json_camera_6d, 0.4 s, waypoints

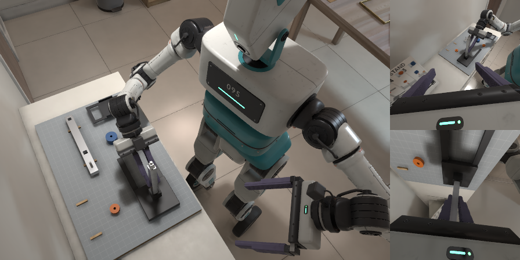R -137 162 1018, 32 90 28, 86 -41 32, 19. L 121 196 735, -75 17 64, 23 -84 49, 128. Base. Camera 1095, 6 -54 -84
{"right": {"position": [-0.137, 0.162, 1.018], "rotation": [-0.406, -0.138, 0.904, 0.855, -0.407, 0.322], "gripper": 0.019}, "left": {"position": [0.121, 0.196, 0.735], "rotation": [-0.618, -0.517, -0.593, 0.229, -0.839, 0.493], "gripper": 0.128}, "base": [0.000, 0.000, 0.000]}

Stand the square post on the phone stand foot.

{"right": {"position": [-0.138, 0.175, 1.038], "rotation": [-0.405, -0.138, 0.904, 0.855, -0.407, 0.321], "gripper": 0.009}, "left": {"position": [0.121, 0.196, 0.735], "rotation": [-0.618, -0.517, -0.593, 0.229, -0.839, 0.493], "gripper": 0.128}, "base": [0.000, 0.000, 0.000]}
